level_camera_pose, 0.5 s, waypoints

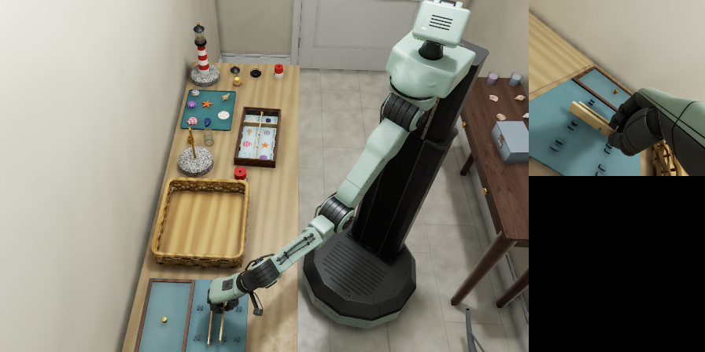R -140 1441 581, -6 100 0, -100 -6 4, 0, tips 20 45 148, 31 65 149, 8 65 149, -13 50 69. Base. Camera 1522, 0 79 62, 100 0 0
R465860395494600500400494504000t500500500i500500500m500500500r500500500 B500500500

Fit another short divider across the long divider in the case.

R466854399494600500400494504000t501511497i499495498m500495497r500502499 B501500500
